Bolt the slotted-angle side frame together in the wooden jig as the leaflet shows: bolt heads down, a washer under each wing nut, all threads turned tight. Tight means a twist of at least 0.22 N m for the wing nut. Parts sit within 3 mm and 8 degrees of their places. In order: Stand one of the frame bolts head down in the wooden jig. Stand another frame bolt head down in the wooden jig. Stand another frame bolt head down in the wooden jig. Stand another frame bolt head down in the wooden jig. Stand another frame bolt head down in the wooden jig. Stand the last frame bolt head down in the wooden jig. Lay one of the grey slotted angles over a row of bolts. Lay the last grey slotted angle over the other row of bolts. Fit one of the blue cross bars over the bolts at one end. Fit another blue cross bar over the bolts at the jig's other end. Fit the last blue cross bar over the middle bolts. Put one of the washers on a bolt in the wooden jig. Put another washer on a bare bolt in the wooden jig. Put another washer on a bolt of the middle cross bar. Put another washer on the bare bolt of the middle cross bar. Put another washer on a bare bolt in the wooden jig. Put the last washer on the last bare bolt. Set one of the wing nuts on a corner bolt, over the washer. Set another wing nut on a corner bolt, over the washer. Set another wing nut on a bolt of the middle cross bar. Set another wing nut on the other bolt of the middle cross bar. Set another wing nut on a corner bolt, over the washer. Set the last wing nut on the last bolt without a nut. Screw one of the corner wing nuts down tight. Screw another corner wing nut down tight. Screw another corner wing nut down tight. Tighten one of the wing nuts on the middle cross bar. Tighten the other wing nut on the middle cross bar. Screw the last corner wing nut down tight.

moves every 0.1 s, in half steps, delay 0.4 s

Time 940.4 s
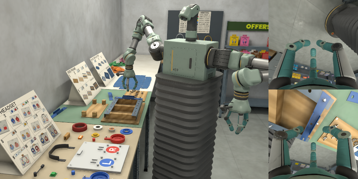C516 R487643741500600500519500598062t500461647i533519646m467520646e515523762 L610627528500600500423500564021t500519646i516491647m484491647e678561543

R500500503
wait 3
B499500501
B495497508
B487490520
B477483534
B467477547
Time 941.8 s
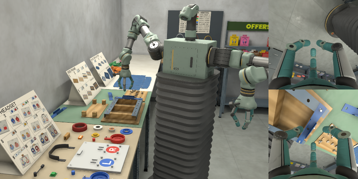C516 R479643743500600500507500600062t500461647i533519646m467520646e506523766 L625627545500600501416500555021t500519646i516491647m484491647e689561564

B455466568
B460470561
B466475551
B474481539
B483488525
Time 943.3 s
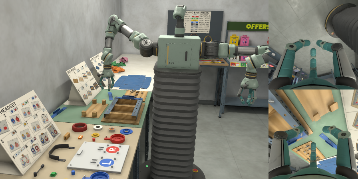C516 R447643743500600500466500594062t500461647i533519646m467520646e460523775 L661627622500600500401500516021t500519646i516491647m484491647e711561670

R398522431499580507500
R386526425499588507500
R382526421496592507500
R383526420496594507500t500499500e440574450
R383526420495594509500e442572442
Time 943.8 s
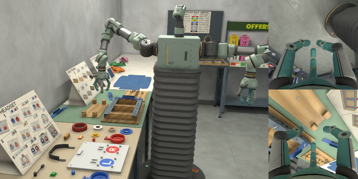C516 R434646735498600501498499600063t500461647i534520646m466520646e455529773 L661627622500600500401500516021t500519646i516491647m484491647e711561670

R385526421495592509500e443572432
R385524421495592509500
R384524423493592510500
R381526426493594510500
R381528434492594509500
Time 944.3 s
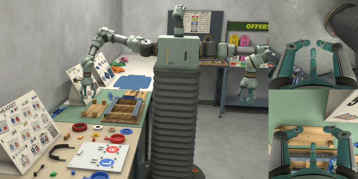C516 R408652717494600501565503576064t500460647i534520646m466520646e441545763 L660626622500600500401500516021t500519646i516491647m484491647e711561670

R385528451492588509500
R391528473492580509500
R412524492492562509500
R436516504495544506500
R465506506497524506500
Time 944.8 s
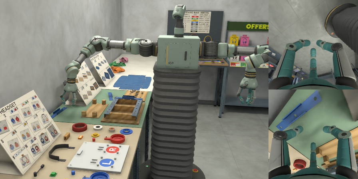C516 R381659700490599502599510513064t500460647i534520646m466520646e430559742 L660626622500600500401500516021t500519646i516491647m484491647e711561670

hold
R497498503
hold
hold
R503512500500498500500
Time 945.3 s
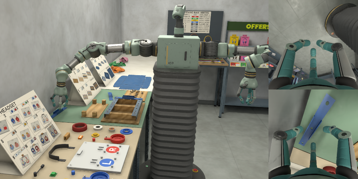C516 R365664698487599502596514474064t500460647i534520646m466520646e426567725 L660626622500600500401500516021t500519646i516491647m484491647e711561670

R503528497
R500542497
R497542500t500505500i497498500m503498500
R497528503i496498500m504498500
Rt500505500i496498500m504498500
Rt500506500i496498500m504498500
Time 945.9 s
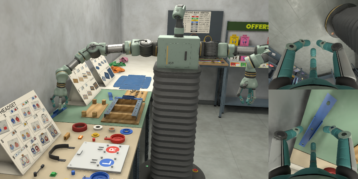C516 R365666698486599502596514475064t500460647i534520646m466520646e426569723 L660626622500600500401500516021t500519646i516491647m484491647e711561670

Ri497497500m504498500
Rt500506500i497498500m504498500
Rt500506500i497498500m504498500
Rt500506499i497498500m504498500
Rt500500499i497498500m504497500
